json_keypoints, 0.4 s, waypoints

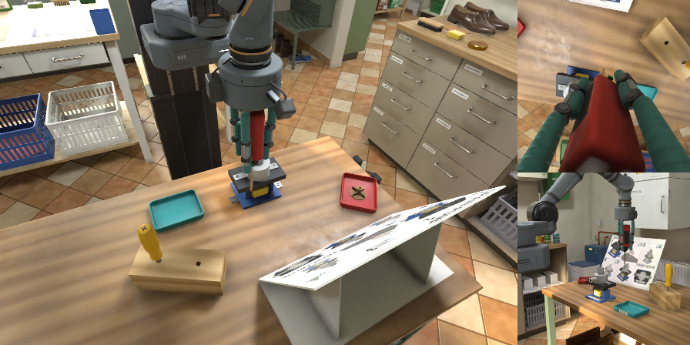R 605 -5 251, -2 1 -100, 80 -60 -2, 47. Base. Camera 1006 -186 637, -64 32 -70, 43 90 2
{"arm": {"points": [607.2, -6.2, 371.4, 578.4, 14.7, 252.0, 632.1, -25.3, 250.9]}, "base": [0.0, 0.0, 0.000]}

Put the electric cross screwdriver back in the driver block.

{"arm": {"points": [679.6, -142.6, 333.0, 658.3, -121.0, 213.4, 699.6, -161.3, 212.7]}}
